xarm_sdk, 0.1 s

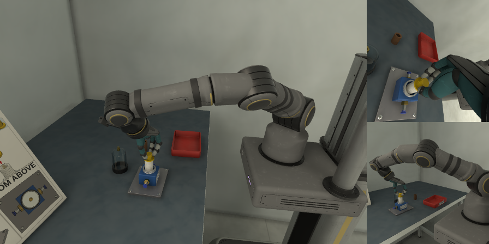R 491 125 958, 0 0 -100, -52 -85 0, 16, tips 11 24 104, 19 53 105, 4 52 104. Base. Camera 362 700 1371, 5 -89 -46, -100 -8 5
arm.set_servo_cartesian([490.8, 124.9, 958.5, -179.9, -0.2, -31.4])
arm.set_gripper_position(169)
arm.move_thumb(11.1, 24.0, 103.9)
arm.move_index(19.0, 53.0, 105.3)
arm.move_middle(3.7, 52.1, 104.4)
base.move(0.0, 0.0, 0.0)

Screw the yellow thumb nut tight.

arm.set_servo_cartesian([490.4, 125.5, 958.2, -180.1, 0.1, -31.8])
arm.set_gripper_position(275)
arm.move_thumb(11.9, 19.1, 103.9)
arm.move_index(18.5, 60.0, 105.3)
arm.move_middle(3.7, 58.6, 104.8)
